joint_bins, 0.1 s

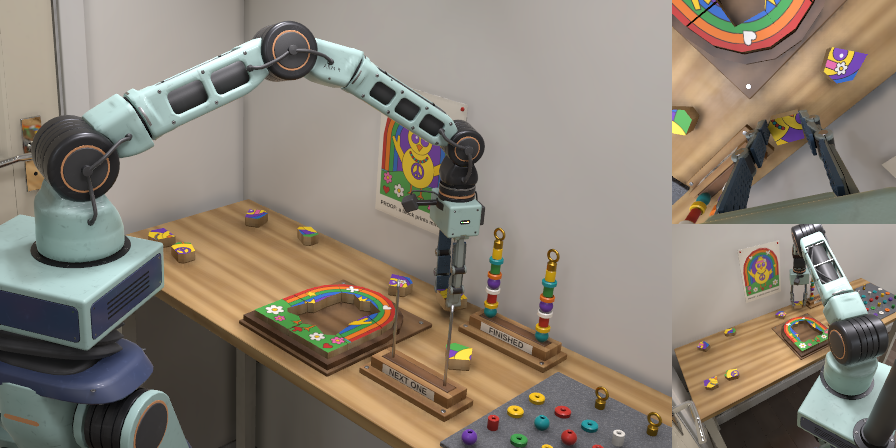R joints 40 63 -19 62 20 57 -5, 448 -491 52, 0 0 -100, 82 57 0, 48. Torso joints 383. Base. Camera -1116 -807 848, 87 30 -39, 34 -94 4

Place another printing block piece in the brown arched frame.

124 118 125 142 130 125 138 78 128 128 128 128
